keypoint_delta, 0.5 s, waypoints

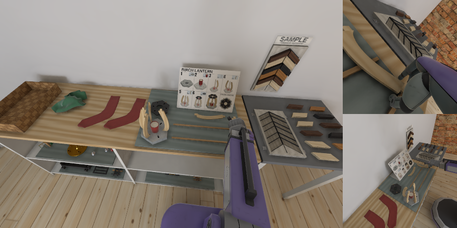R 450 824 503, 0 100 0, 98 0 17, 21, tips 15 20 122, 15 75 123, 6 36 87, -9 32 78, -19 32 71. Base. Head 7 49. Camera 852, 0 75 66, 100 0 0

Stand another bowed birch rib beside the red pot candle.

R500500500510500502490500498t500507500i500492500m499500500r500500500l500500501 B500499500 E497499
